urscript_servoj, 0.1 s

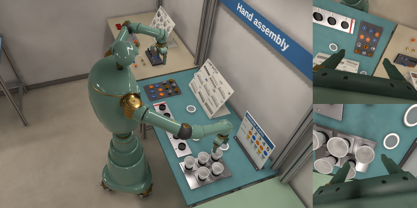R joints 82 48 -97 56 -113 87 -138, 538 -450 157, 0 0 -100, 87 50 0, 90. L joints 112 60 -97 114 141 -116 96, 402 282 372, 1 0 -100, -6 100 0, 110. Torso joints 462. Base. Camera -170 -1174 1547, 24 64 -73, 94 -33 2
servoj([1.4271, 0.8450, -1.6982, 0.9700, -1.9687, 1.5260, -2.4116]) # right
rq_move(46) # right
servoj([1.9550, 1.0459, -1.6963, 1.9916, 2.4615, -2.0240, 1.6748]) # left
rq_move(0) # left
set_torso([0.462])
set_base([0.000, 0.000, 0.0000])

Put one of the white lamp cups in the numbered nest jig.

servoj([1.3941, 0.8192, -1.6906, 0.9171, -1.9548, 1.4963, -2.4273]) # right
servoj([1.9542, 1.0452, -1.6962, 1.9895, 2.4613, -2.0241, 1.6733]) # left
set_base([0.000, 0.000, 0.0004])
